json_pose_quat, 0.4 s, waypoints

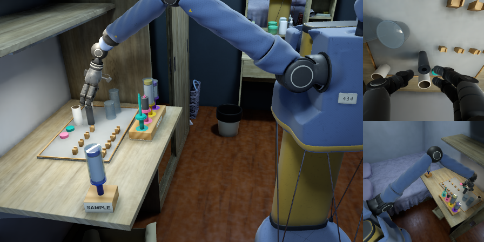R -214 -1151 997, 4 -33 -94, 99 -13 8, 45, tips 0 -35 177, 15 33 178, -15 33 178. Base. Camera 1242 -714 1658, -88 1 -48, 3 100 -2
{"arm": {"position": [-0.214, -1.151, 0.997], "rotation": [0.138, 0.744, 0.646, -0.095], "gripper": 0.045, "thumb": [0.000, -0.035, 0.177], "index": [0.015, 0.033, 0.178], "middle": [-0.015, 0.033, 0.178]}, "base": [0.000, 0.000, 0.000]}

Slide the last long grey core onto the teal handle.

{"arm": {"position": [-0.214, -1.153, 0.996], "rotation": [0.139, 0.744, 0.646, -0.098]}}
